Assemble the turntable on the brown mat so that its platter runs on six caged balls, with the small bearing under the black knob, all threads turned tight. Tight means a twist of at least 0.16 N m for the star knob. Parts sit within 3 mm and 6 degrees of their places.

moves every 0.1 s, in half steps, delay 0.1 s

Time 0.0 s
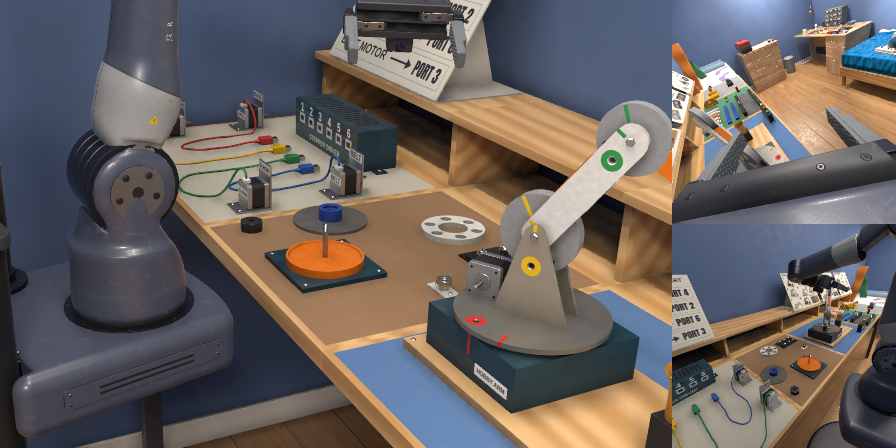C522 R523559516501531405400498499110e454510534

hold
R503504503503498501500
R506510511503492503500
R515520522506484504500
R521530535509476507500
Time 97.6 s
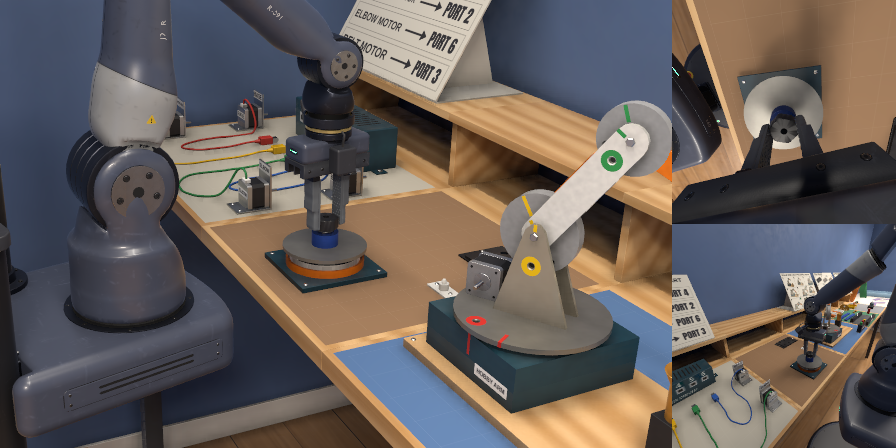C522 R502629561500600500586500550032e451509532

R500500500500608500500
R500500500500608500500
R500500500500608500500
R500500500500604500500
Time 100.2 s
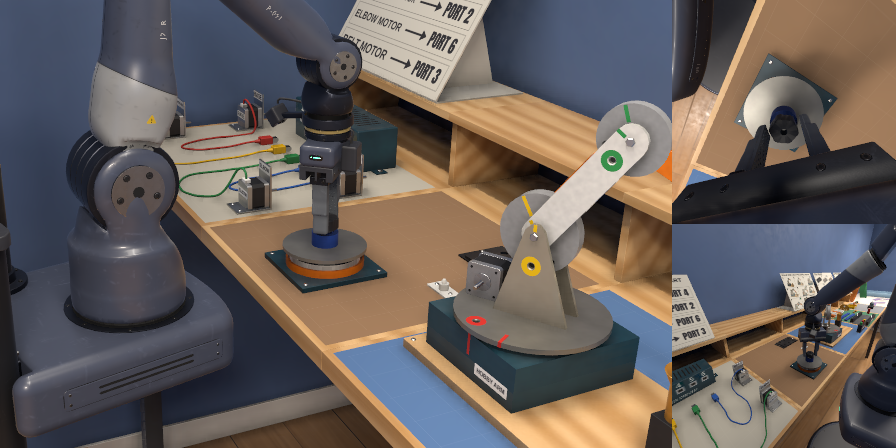C522 R502629561500600499517501599042e451509532

R500500500500392500500
R501500497500394500500
R501500497500394500500
R500500500500394500500
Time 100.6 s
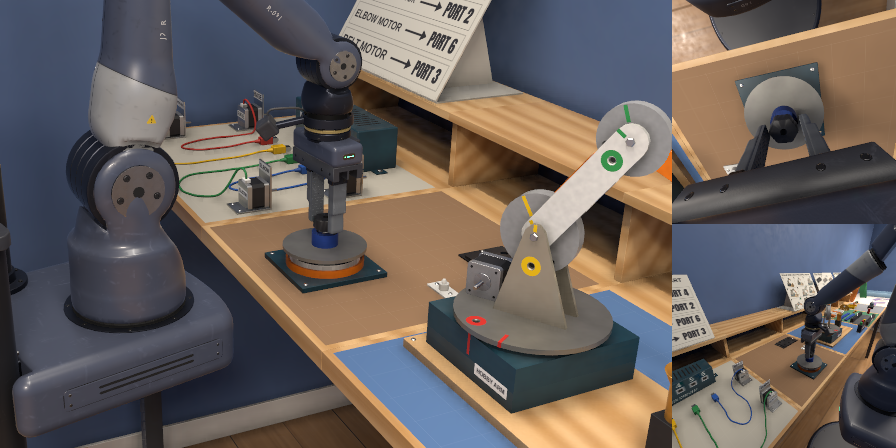C522 R502629561500600500440500580042e451509532

R500500500498392501500
R500500500498392501500
R500500500500392500500
R499500498500394500500
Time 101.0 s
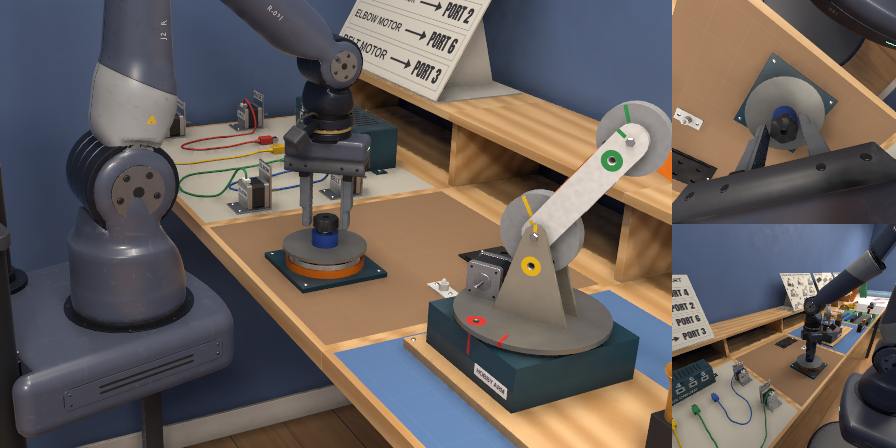C522 R502629561500600499401500511042e451509532

R499498498500394500500
R500498500500394500500
R500500500500390500500
R500500500500396500500
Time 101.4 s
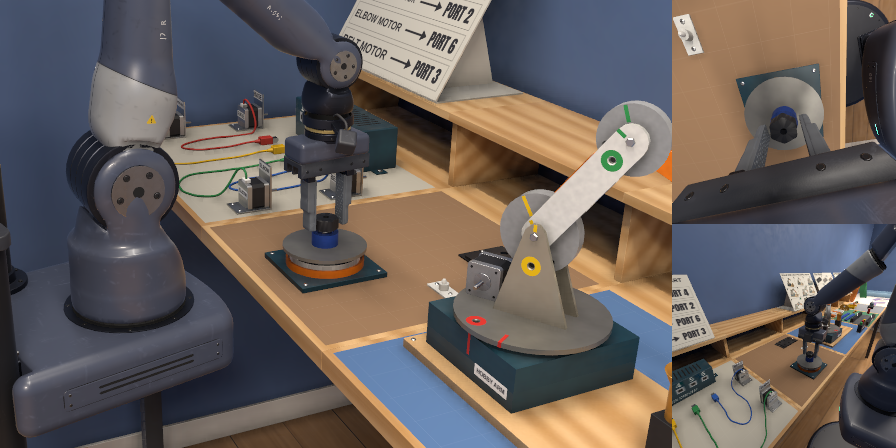C522 R502629561500600500422500437042e451509532

R500500500500422500500
R502500499500452500500
R501500497500476500500
hold
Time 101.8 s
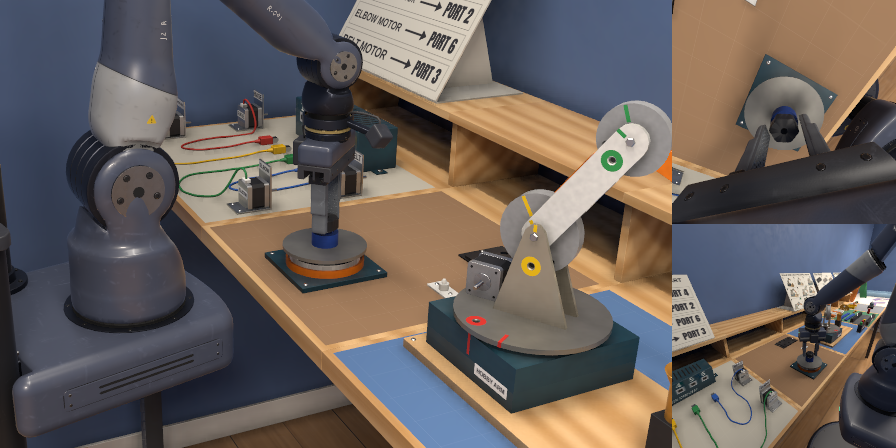C522 R502629561500600500471500404042e451509532

hold
R500500500500500500481
hold
hold
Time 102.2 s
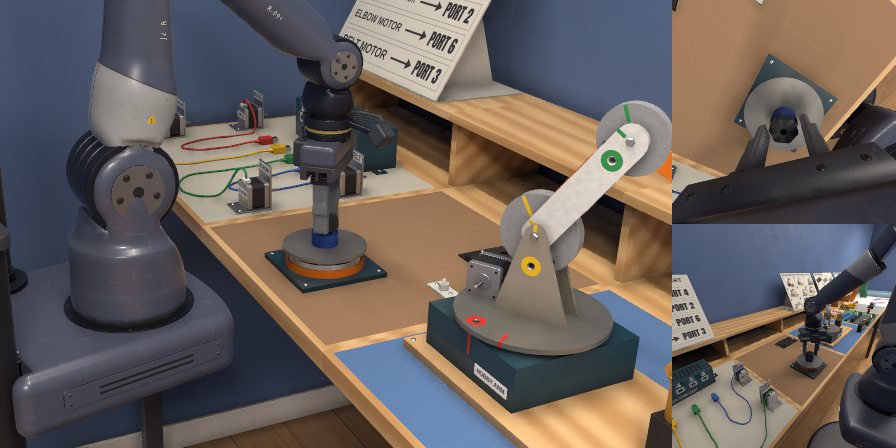C522 R502629561500600500474500403039e451509532

hold
R500498500500506500500
R500498500500528500500
R500498500500552500500
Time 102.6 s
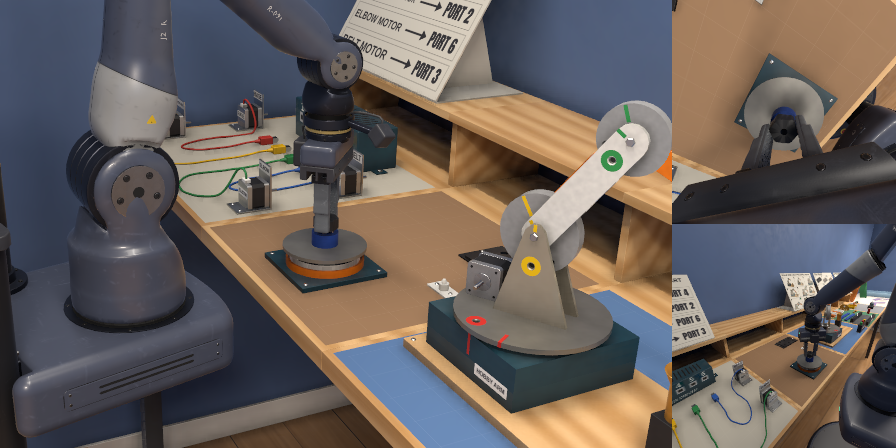C522 R502629561500600499473499404032e451509532

R500498500500580500500
R500498500500598500500
R500498500500606500500
R500498500500606500500
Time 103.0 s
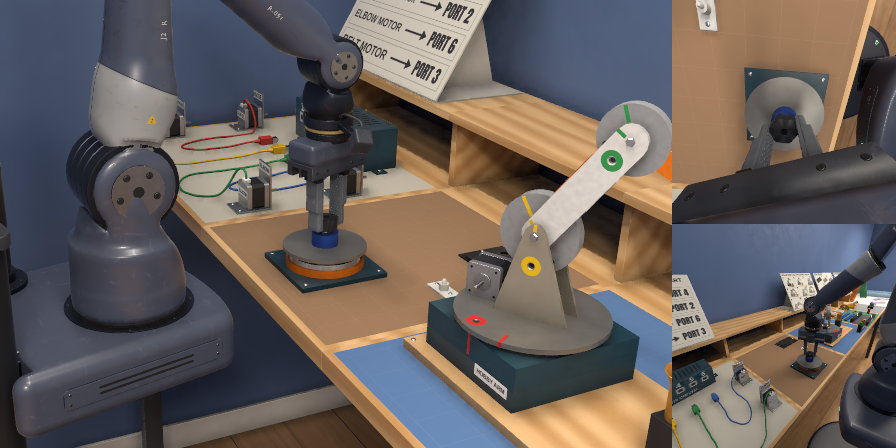C522 R502629561500600499426499433032e451509532

R500498500500608500500
R500498500500608500500
R500498500500608500500
R500498500500610500500
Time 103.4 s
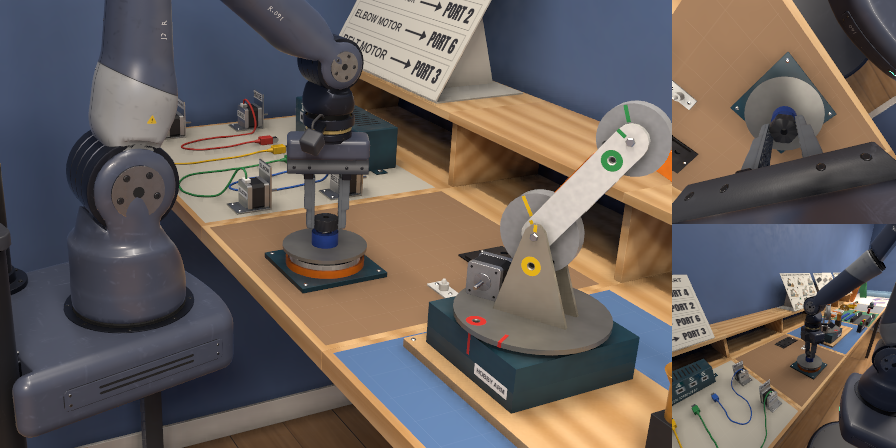C522 R502629561500600499400500506032e451509532

R500498500500608500500
R500498500500610500500
R500498500500608500500
R500498500500610500500
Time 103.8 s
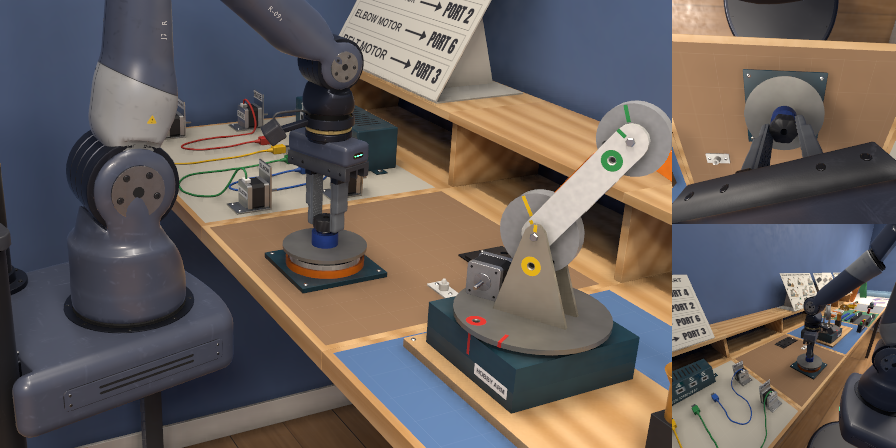C522 R502629561499600499436500577032e452509533

R500498500500608500500
R500500500500610500500
R500500500500606500500
R500500500500608500500
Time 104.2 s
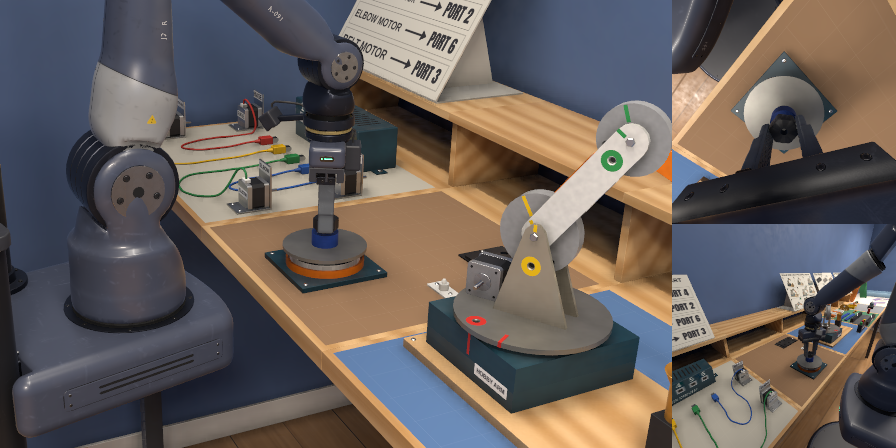C522 R502629561499600500513500599032e452509533

R500500500500610500500
R500500500500608500500
R499500498500608500500
R499500498500610500500
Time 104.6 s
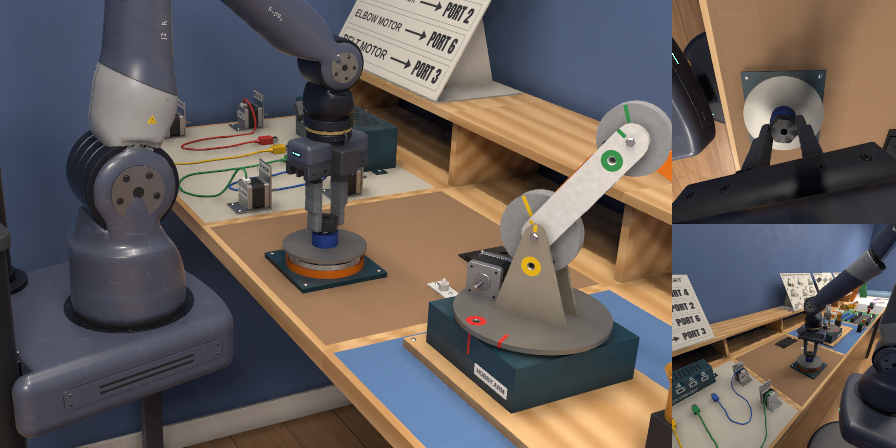C522 R502629561500600500580500560032e452509532

R499500498500608500500
R499500498500608500500
R500500500500610500500
R500500500500604500500
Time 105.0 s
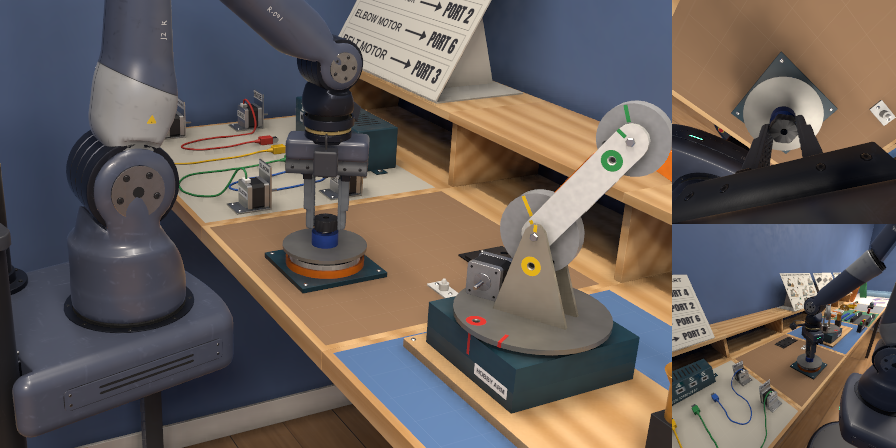C522 R502629561500600500598500483032e451509532

R500500500500576500500
R499500498500548500510
R499498498500520500500
R500498500500506500500
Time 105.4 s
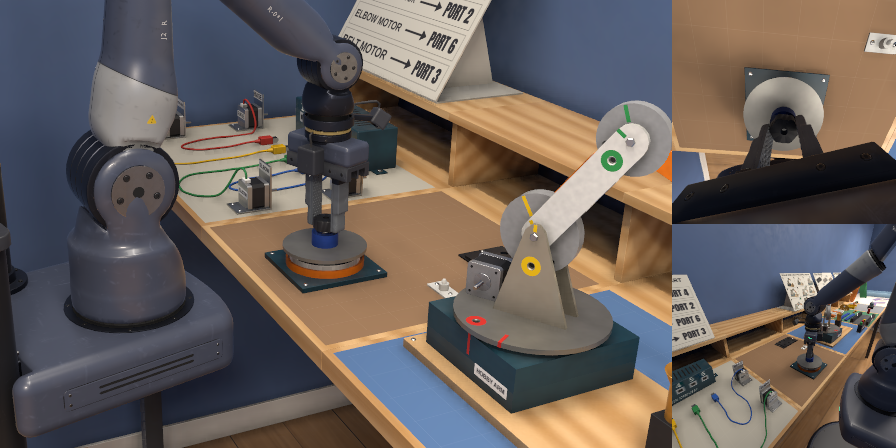C522 R502629561500600500573500431037e451509532

hold
hold
hold
R499500498500474500500
R499500498500444500500
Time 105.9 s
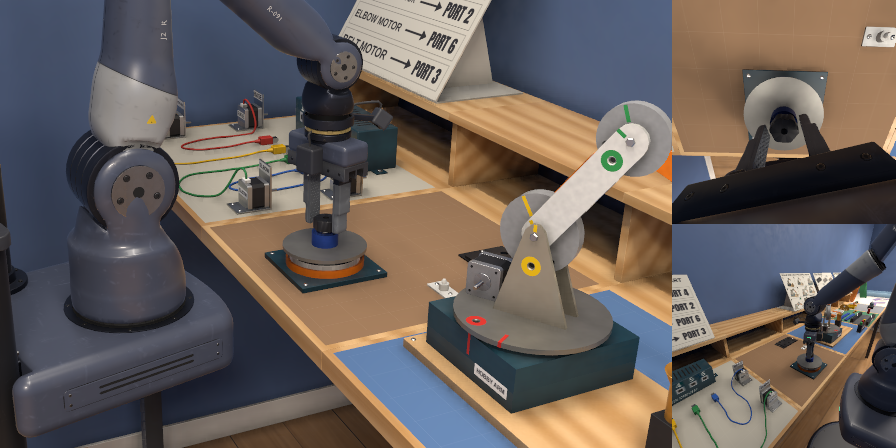C522 R502629561500600500571500429042e451509532

R500500500500418500500
R500500500500402500500
R502500499500396500500
R502500499500394500500
